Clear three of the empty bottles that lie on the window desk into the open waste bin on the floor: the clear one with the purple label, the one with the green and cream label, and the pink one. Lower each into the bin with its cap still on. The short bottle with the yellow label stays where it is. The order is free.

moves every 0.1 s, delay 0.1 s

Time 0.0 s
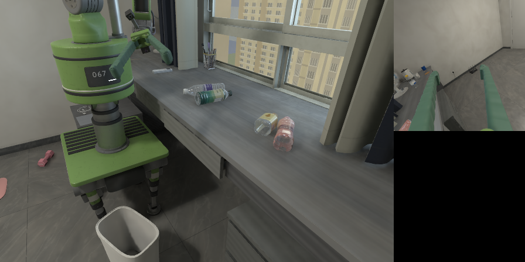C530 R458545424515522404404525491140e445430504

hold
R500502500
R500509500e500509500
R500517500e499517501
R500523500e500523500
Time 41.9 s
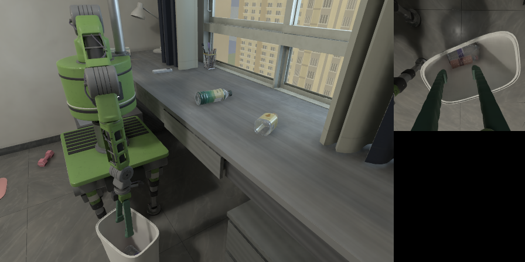C530 R411742443492600496562501422088e415564453

R522452522512504486500
R522452523510505485500
R523453522509505485500
R522453523509505485500
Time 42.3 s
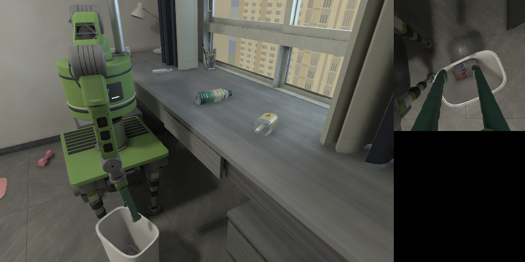C530 R422722451512599512557503418088e410544445

R522453522508504485500
R521453521507504485500
R521452521507504485500
R520452520506504486500
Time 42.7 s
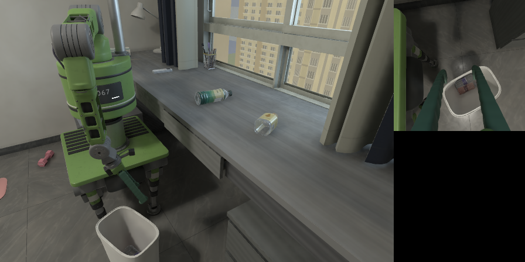C530 R431701460534592519552499414088e404529441

R520452520505504487500
R520453519505504487500
R520452519505503488500
R519452519504503489500
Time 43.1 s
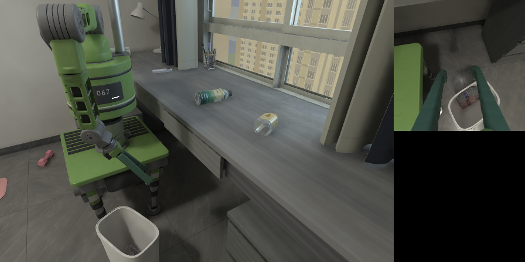C530 R440680468551583522546495411088e400516439

R518452519504503490500
R517452518504502490500
R518451518504501491509
R518451519504500492500
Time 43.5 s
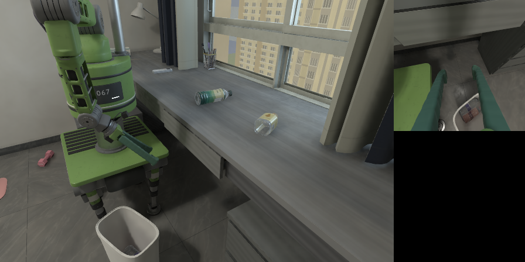C530 R448659476563574522541493409088e399503441

R518452520504500493500
R518453520505500494500
R520454520505499495500
R521454521504498495500
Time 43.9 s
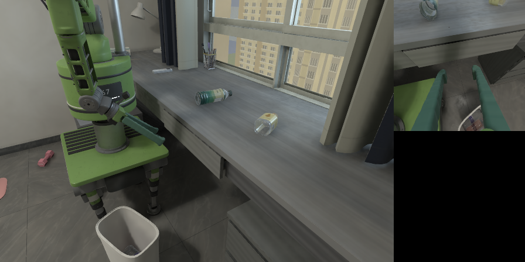C530 R456638484570567525539494408092e403487446

R522456522504498496500
R525457523504498496500
R527459524504498497500
R528462526504498498500
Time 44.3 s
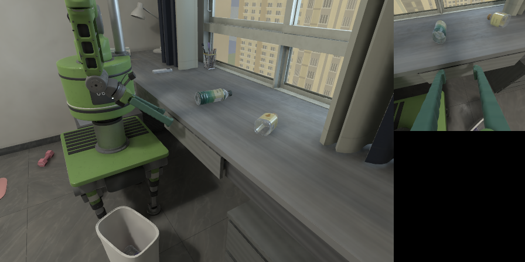C530 R466618493572563530541496409097e411471457

R529465527504498498500
R532468528503498498500
R534471530503498497500
R535474532
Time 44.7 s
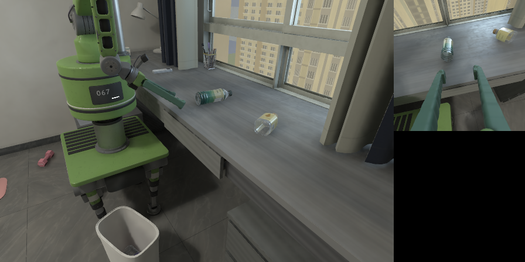C530 R479602505572560535543500410097e422456474

R535477532502499498500
R536480534502500498500
R536483533
R532486531500501498500
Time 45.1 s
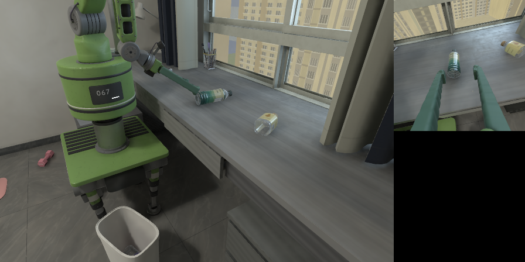C530 R495592520572558537545502411097e432447492

R528489528500502498500
R523494524500502499500
R518498519499502499500
R511503512
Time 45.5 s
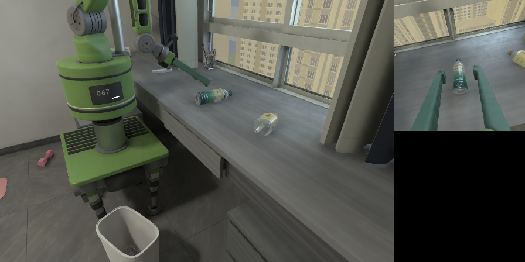C530 R508587532574558535543501410097e438443508

R505507507500501499500
R502506502
hold
R500500500
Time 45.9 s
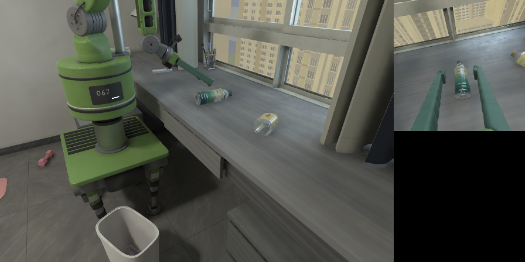C530 R511589536575557534541500409097e442445511

hold
R500501500
R500506500
R499513499
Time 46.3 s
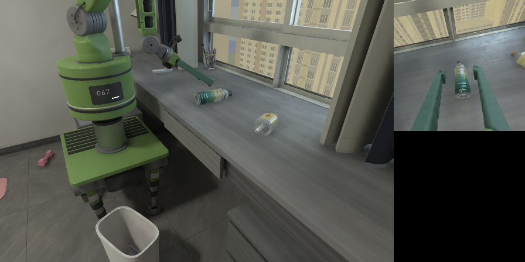C530 R511589536575557534541500409097e443446511

R499521499
R498525499
R497529499
R497530499
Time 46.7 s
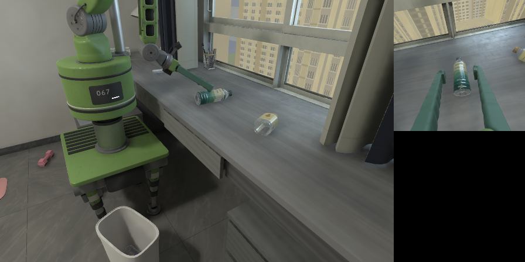C530 R511598536575557534541500409097e449454507

R498528499
R498523499
R498516499
R499511499
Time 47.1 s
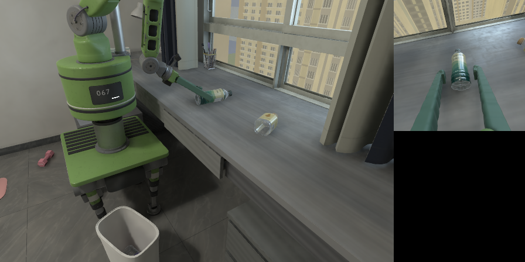C530 R510610535575557534541500409097e457467502

R499506500
hold
hold
R500500500500500500460
